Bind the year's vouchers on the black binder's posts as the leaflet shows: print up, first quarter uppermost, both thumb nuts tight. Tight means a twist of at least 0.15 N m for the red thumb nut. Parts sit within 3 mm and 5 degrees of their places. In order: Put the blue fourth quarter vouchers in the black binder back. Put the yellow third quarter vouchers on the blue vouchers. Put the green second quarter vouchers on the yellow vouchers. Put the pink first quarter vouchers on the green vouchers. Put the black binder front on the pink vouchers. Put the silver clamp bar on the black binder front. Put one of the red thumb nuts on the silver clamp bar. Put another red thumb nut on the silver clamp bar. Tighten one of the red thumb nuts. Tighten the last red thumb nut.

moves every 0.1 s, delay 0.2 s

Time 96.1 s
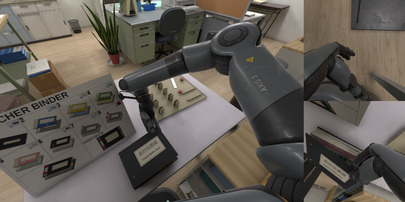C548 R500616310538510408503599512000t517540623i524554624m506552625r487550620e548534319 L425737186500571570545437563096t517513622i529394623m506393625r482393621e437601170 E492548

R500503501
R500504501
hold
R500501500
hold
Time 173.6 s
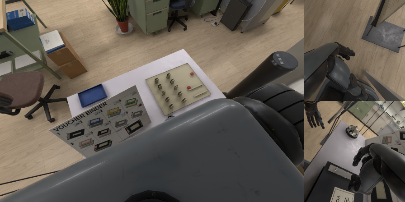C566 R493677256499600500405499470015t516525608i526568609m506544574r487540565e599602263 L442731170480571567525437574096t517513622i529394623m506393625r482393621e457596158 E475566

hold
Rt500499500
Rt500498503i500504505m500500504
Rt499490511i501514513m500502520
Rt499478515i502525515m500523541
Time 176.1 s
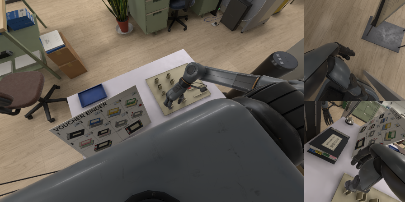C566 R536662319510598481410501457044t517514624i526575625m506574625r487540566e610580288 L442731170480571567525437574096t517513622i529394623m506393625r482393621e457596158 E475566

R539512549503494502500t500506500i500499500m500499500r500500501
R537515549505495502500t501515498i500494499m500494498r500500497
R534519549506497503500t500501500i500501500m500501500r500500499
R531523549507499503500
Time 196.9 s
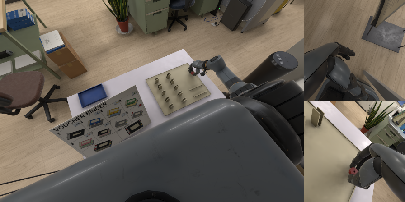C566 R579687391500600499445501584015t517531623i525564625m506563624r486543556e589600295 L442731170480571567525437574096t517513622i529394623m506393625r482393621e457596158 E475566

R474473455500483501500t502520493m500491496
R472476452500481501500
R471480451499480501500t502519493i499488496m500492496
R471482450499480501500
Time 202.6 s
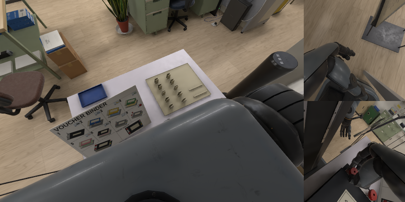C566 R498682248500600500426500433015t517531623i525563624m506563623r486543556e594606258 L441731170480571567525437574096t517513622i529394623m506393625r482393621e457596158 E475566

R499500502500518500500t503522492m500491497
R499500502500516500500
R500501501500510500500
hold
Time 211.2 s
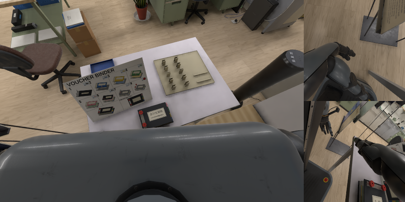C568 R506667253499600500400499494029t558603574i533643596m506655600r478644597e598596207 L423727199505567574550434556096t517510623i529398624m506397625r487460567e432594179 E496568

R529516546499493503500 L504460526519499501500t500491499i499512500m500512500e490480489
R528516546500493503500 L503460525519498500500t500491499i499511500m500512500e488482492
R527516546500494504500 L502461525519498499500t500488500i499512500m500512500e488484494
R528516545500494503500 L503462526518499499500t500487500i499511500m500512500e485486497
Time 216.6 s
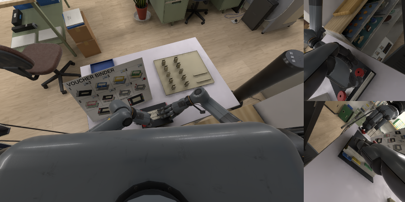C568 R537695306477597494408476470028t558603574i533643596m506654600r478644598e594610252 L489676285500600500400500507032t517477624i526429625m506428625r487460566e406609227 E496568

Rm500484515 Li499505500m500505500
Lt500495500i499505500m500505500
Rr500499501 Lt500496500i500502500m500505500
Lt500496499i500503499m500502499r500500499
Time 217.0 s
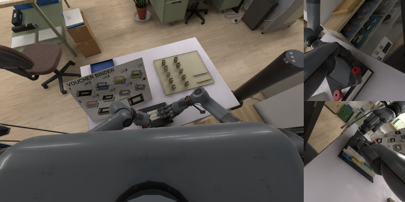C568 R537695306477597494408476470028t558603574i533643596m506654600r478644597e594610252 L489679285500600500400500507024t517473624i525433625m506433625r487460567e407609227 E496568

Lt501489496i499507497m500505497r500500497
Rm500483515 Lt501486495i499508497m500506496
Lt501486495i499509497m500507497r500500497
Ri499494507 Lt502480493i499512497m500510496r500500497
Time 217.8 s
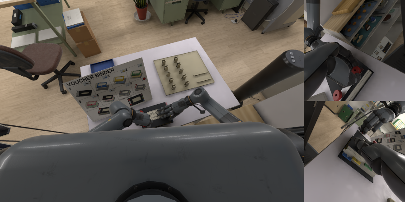C568 R537695306477597494408476470028t558603574i533643597m506654600r478643598e594610252 L489679285500600500400500507016t517468623i525435624m506436624r487460562e407609227 E496568

Ri499494507 L500500502499542500500t503479492i499513496m500510496r500499497e498500554
Ri499493507m500482516r500499502 L500500502499549500500t503481493i499512496
Ri499490509r500498503 L500500501499550500500t503482494i499512497m500509497
Ri499491509m500482517r500497503 L500500501499551500500t502483494i499511497m500508497r500499499
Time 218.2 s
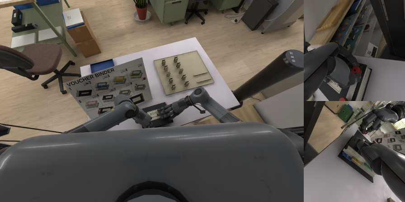C568 R537695306477597494408476470028t558603574i533643597m506654600r478644597e594610252 L489679285500600500413500550016t517468623i525435624m506437624r487459558e405609240 E496568

Ri499494506r501496504 L500500501499551500500t502484495r500499499
Ri499495505m500482516r500501498 L499500501499550500500t502484495i499510497m500507497
Rr500500499 L499500501499544500500t502485495i499509497r500499499
Rr500501498 L499500501500524500500t502485496m500506498
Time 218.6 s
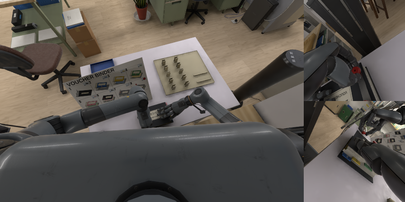C568 R536695306477597494408476470028t558603574i533642597m506653601r478643599e594610252 L490679285500600500473500596016t517469623i525436625m506437624r487458557e412607264 E496568

Rr500501499 L499500500500507500500i499508498
Rr501500500
L499500501t503485495
Rm500481517 L499500501500505501500t503486496i499507498
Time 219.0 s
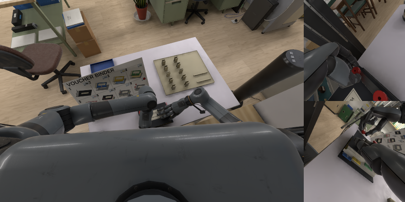C568 R536695306477597494408476470028t558603574i533643596m506654601r478645596e594610252 L490679285501600500505500600017t516469623i525436624m506437624r486457556e419606273 E496568

L501501501500525500500t503487496m500505498
L502501502500543500500
L501501502500550500500i499507498e527483534
Ri499495506 L501500502500551500500e527473541
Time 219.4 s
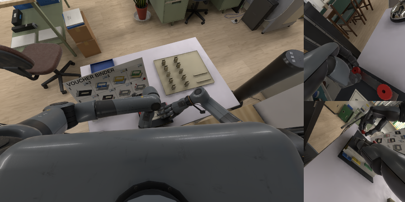C568 R536695306477597494408476470028t558603574i533642597m506653601r478644597e594610252 L490679285501600500531500595017t517469623i525436625m506437624r486457556e422605277 E496568

Rm500480517 L500500502500551500500t502487496e529468541
L500500502500550500500e532467537
L500500502500551500500e530471528
Ri499495505 L499500502500545500500
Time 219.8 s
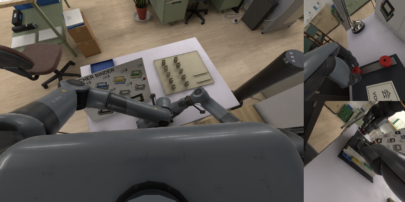C568 R536695306477597494408476470028t558603574i533643597m506653601r478644597e593610252 L490679285500600500589500546017t517469623i525436625m506437624r486457556e434595293 E496568

Ri499496504 L499500502500524500500
Rm500480518 L499500502500507499500t502485496m500505498
Ri499495505
hold
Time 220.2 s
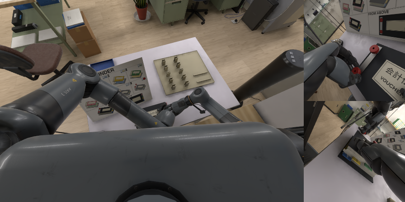C568 R536695306477597494408476470028t558603574i533643596m506653601r478644597e594610252 L490679285499600500600501496017t517470623i525437624m506437624r486457556e443586301 E496568

Lt502489497i500504499m500503499
L502501501t501497500i500501500m500501500
Rm500479518 L502501500t500501500i500499500m500499500
L502501500t500502500i500498500m500498500
L502501500499492500500t500502500i500498500m500498500
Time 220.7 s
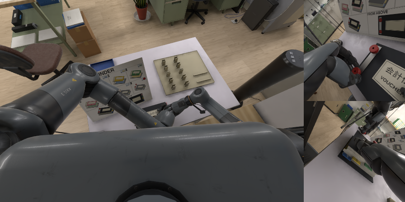C568 R536695306477597494408476470028t558603574i533643596m506653601r478644597e594610252 L490679285500600500600500495017t517471623i525437625m506437624r486457556e444586301 E496568

Rm500479518 L502501501499470500500t500502500i500497500m500497500
L501501501500450499500t500504500i500496500m500495500r500501502
L500500501500442500500t500503500i500496500m500495500r500501505
L499500501500442500500r500501505
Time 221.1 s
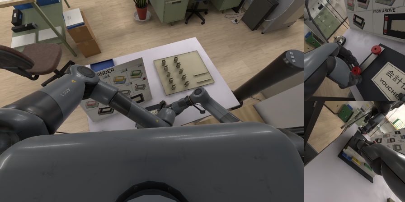C568 R536695306477597494408476470028t558603574i533642597m506653601r478644597e594610252 L490679285500600500599500515023t517473624i525434625m506434624r486457556e442588300 E496568

L499501502500442500500r500501505
L499500501500442500500m500501500r500501505
L499500501500443500500m500501500r500501505
L499500501500442499500
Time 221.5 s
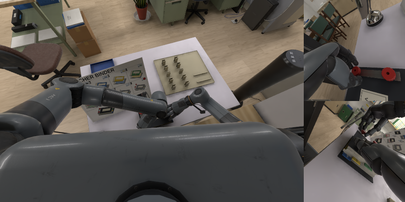C568 R536695306477597494408476470028t558603574i533642597m506653601r478644597e594610252 L490679285500600501550500586030t517476624i526430625m506429624r487458561e428593293 E496568

L499500500500442499500
L499500500500442500500
L500501500500442500500
L500501499501442499500t500496500i500504500m500504500
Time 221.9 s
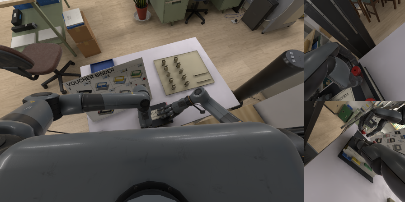C568 R536695306477597494408476470028t558603574i533642597m506653601r478644597e594610252 L490679285499600500465500594029t517476624i526430625m506430624r487459566e410596279 E496568

L500500499501442499500t500495500i499505500m500505500
L500499499501450499500t500495500i499505500m500505500
Rm500478519 L501499499501472499500t500496500i500501500m500499500
L501499501t500499499i500502499m500502499
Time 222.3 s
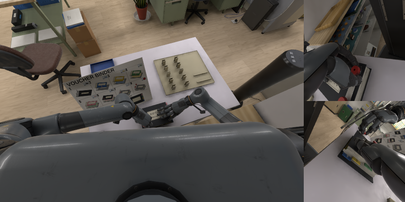C568 R537695306477597494408476470028t558603574i533642597m506653601r478644597e594610252 L489679285499600499405500532024t517474624i525433625m506433625r487459566e396598256 E496568

L501500502501499500500t501492498i500506499m500506498r500500499
L501500502501508500500t502484494i499510497m500510496r500500497
L501500502501530500500t503475490i499515495m500514494
L501501503500549500500t503475490r500500497e514490563
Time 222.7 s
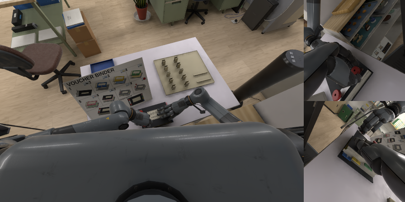C568 R536695306477597494408476470028t558603574i533642597m506653601r478644597e594610252 L489679284500600499400500507019t517470623i525434625m506434624r487459566e394599246 E496568

Ri499496505 L501500504499557500500i499514495r500500497
L502499503499559499500m500512496
L502499502499559499500t501478492m500511496r500500497
Ri499496505 L503499501499559500500t501479492i499514496r500500497
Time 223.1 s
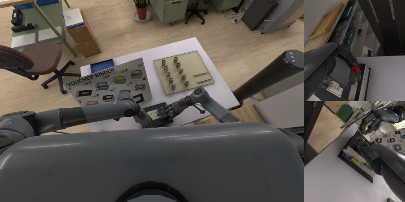C568 R537695306477597494408476470028t558603574i533642597m506653601r478644597e594610252 L489679285500600501423499564015t518467622i525436624m506436623r487459562e400596268 E496568

L503500501500560500500t500480493i499513496m500510496
Ri499497504 L503500501500559500500t500481494i499511497m500509497r500499497
L503500500500559500500t500483494m500508497
L502500500500559500500t500484495i499510497m500507497
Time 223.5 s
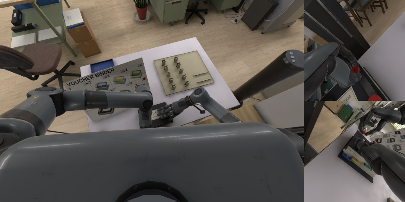C568 R537695306477597494408476470028t558603574i533643597m506653601r478644597e594610252 L490679285501600501501499600015t518467622i525436624m506437624r487459559e417594287 E496568

Ri499496505 L502500499500559501500t499486495i499510497r500499499
Ri499497504 L502500499500560501500i499509497m500506497
Ri499496504 L502500499500559500500m500506498
L501500499500552500500t500485495
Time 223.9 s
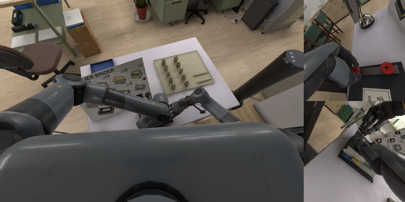C568 R537695306477597494408476470028t558603574i533643597m506653601r478644597e594610252 L490679285501600500578499562016t518468623i525435625m506436624r487458557e434591297 E496568

L501500499500530501500t501483494i499511497m500508497
Ri499497503m500478518 Lt501482494
Ri500498502 L500500500499502500500
Lt500483495
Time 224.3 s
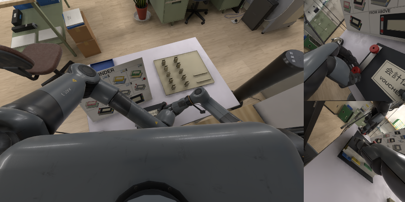C568 R536695306477597493408476470027t558603574i533642598m506653602r478644597e594610252 L491679285500600501600500498016t517468623i525435624m506436624r486458556e444586301 E496568

Lt500484495i499510497
Ri500498501 Lt500489497i500507498m500505498
Ri500498501 Lt500497499i500502500m500501500
Ri500498500m500479517 Lt500501500i500499500m500499500
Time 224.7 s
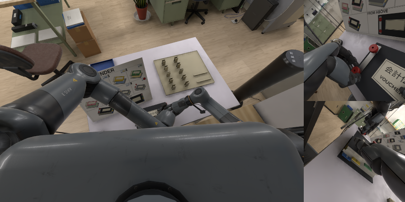C568 R536695306476597493408476470027t558603574i533642598m506652602r478644597e594610252 L491679285500600500600500496016t517468623i525435625m506436624r486458556e444586301 E496568

Ri500499500 Lt500501500i500499500m500498500
Ri500499499 Lt500502500i500498500m500498500
Ri500498500 Lt500502500i500498500m500497500
Lt500503500i500496500m500496500
Ri499497501m500478519r500499501 Lm500497500
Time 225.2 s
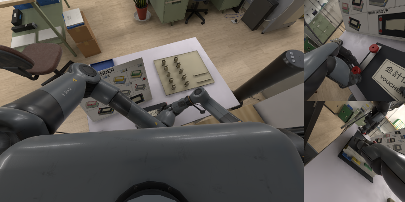C568 R536695306477597494408476470028t558603574i533643596m506653601r478644597e594610252 L491679284500600500600500496020t517470623i525433625m506434624r486458556e444586301 E496568

Ri500498501 Lt500503500i500498500r500501504
Ri500498502 Lt500503500r500501505
Rr500499502 Lr500500506
Ri500499503m500477520 Lr500501506
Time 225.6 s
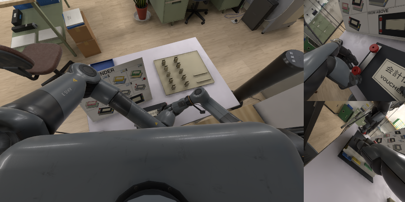C568 R537695306477597494408476470028t558603574i533641595m506653600r478644597e594610252 L491679284500600500600500496027t517473623i526430625m506431624r487458557e444586301 E496568

Rr500500501 L500501501500493500500t500501501m500499500r500501505
L500501501500470500500
Ri499498504r500500499 L500500502500450500500t500501500
Ri499497504r500499501 L498500502500443500500r500500501
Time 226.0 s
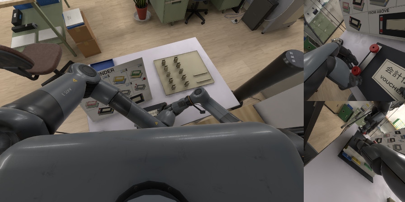C568 R537695306477597494408476470028t558603574i533642595m506654600r478644597e594610252 L491679284500600500600500500029t517476623i526430625m506430624r487459565e444586301 E496568

Ri499498503m500476520 L498501502500443500500
Ri499497504r500500501 L499501502500442500500
Rm500476520r500500499 L499500501499442500500
Rr500500499 L498500501499442500500
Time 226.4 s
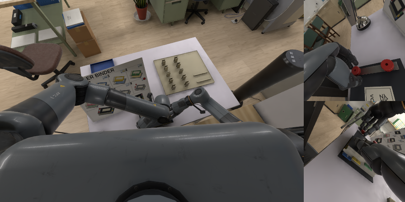C568 R537695306477597494408476470028t558603574i533643596m506653601r478644597e594610252 L490679285500600501569499573030t517476623i526430625m506430624r487460566e432592295 E496568

Ri499498503r500501499 L498500501500443500500
Rm500476520r500501500 L499500500500442500500e456502467
Rr500500501 L499500500500442500500
Rr500499500 L499500500501442500500
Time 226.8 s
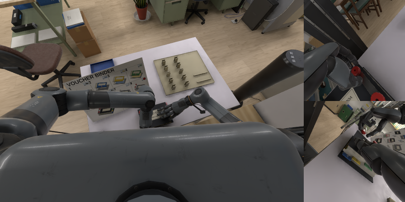C568 R537695306477597494408476470028t558603574i533643596m506653601r478645596e594610252 L490679285499600500487500599030t517477623i526430625m506430624r487459567e415595284 E496568

Ri499497504r500499500 L499501499501442499500t500497500i500505500m500504500
L500500498501443499500t500496500i499506500m500505500
Ri499496504m500476521 L500499498501450499500i499506499e485509435
Ri499494505m500476520 L501499500501472499500t500497501i500501500m500499500
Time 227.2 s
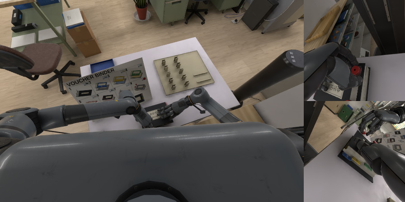C568 R537695306477597494408476470028t558603574i533643596m506653601r478644598e594610252 L489679285499600499414500552029t517476623i526431625m506430624r487459567e398596265 E496568

Ri499495505r500501497 Lt500497501m500499500
Ri500499501m500477519r500502496 L501500502t500496500i500499500
Rr500502496 L501500502501508500500t500497499i500503499m500503499
Rm500477518r500502496 L501501502501529500500t501489497i499508498m500507498r500500498
